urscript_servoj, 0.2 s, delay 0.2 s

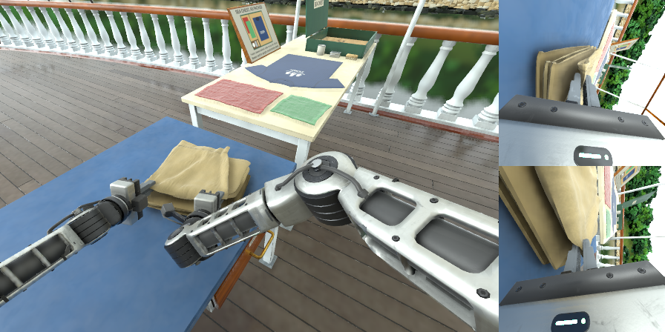R joints 71 -12 -124 70 -161 91 37, 518 43 877, 88 -26 -39, 37 -11 92, 7. L joints 23 47 -46 90 1 -17 -36, 580 249 877, 88 -26 -39, 37 -11 92, 7. Torso joints 468. Base. Head -5 42. Camera 123 -7 1348, 74 -6 -67, -9 -100 0
servoj([1.2453, -0.2172, -2.1615, 1.2244, -2.8044, 1.5878, 0.6507]) # right
rq_move(239) # right
servoj([0.4068, 0.8210, -0.8066, 1.5684, 0.0117, -0.2904, -0.6365]) # left
rq_move(240) # left
set_torso([0.468])
set_base([0.000, 0.000, 0.0000])
set_head([-0.0870, 0.7347])

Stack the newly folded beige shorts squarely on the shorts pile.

servoj([1.2076, -0.2423, -2.1875, 1.2035, -2.8239, 1.6117, 0.6738]) # right
rq_move(241) # right
servoj([0.3142, 0.8018, -0.7289, 1.5717, -0.0622, -0.2486, -0.6197]) # left
rq_move(246) # left
set_base([0.000, 0.000, 0.0002])
